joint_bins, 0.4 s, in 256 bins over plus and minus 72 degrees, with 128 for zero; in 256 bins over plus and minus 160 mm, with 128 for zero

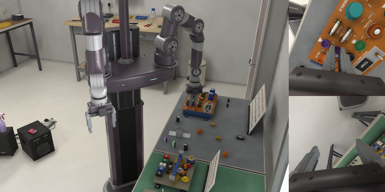R joints 16 19 22 128 0 11 -16, 320 -261 245, 0 0 -100, 0 100 0, 94. L joints 96 14 94 71 -34 1 -82, 34 403 58, -1 0 -100, 34 94 -1, 14. Torso joints 907. Base. Camera 1322 -490 938, -81 35 -47, 40 91 -1

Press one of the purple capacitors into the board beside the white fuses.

128 128 128 128 128 128 129 255 128 132 130 123 128 128 128 4 128 128 128 128
